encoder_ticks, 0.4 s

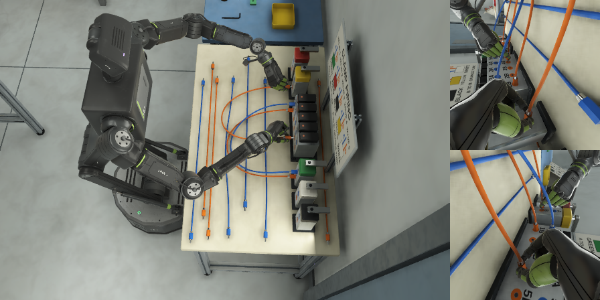R joints 47 15 -52 70 51 -36 -70, 654 -5 54, 75 -1 -66, 2 100 1, 3, tips 15 34 124, 16 58 126, 7 45 62, -10 43 55, -22 41 51. L joints 50 42 -54 66 104 -38 -115, 655 247 55, 74 -1 -67, 2 100 0, 3, tips 15 -33 124, 16 -57 126, 6 -45 63, -10 -43 56, -22 -42 51. Torso joints 451. Base. Camera 449 -786 1607, -3 42 -91, 100 4 -1
2588,2216,1451,2843,2625,1644,1248,3,15,34,124,16,58,126,7,45,62,-10,43,55,-22,41,51,2615,2524,1430,2802,3230,1614,745,3,15,-33,124,16,-57,126,6,-45,63,-10,-43,56,-22,-42,51,451,0,0,2048

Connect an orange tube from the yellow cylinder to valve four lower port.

2594,2213,1450,2833,2634,1646,1239,0,16,46,121,18,47,122,7,45,63,-11,43,55,-22,41,51,2619,2516,1432,2788,3232,1610,737,0,16,-51,118,19,-41,119,6,-45,62,-10,-44,56,-21,-41,51,451,0,0,2048
